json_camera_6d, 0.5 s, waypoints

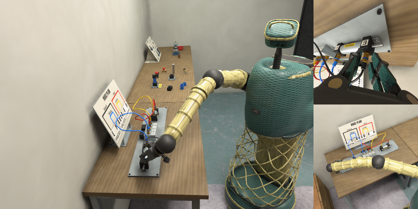R -56 281 1231, -43 44 79, -71 38 -60, 27. Base. Camera 1793, -8 -88 -46
{"arm": {"position": [-0.056, 0.281, 1.231], "rotation": [0.559, 0.816, -0.149, -0.709, 0.378, -0.595], "gripper": 0.027}, "base": [0.000, 0.000, 0.000]}

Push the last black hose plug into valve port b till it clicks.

{"arm": {"position": [-0.052, 0.280, 1.224], "rotation": [0.561, 0.813, -0.152, -0.709, 0.379, -0.595], "gripper": 0.027}, "base": [0.000, 0.000, 0.000]}
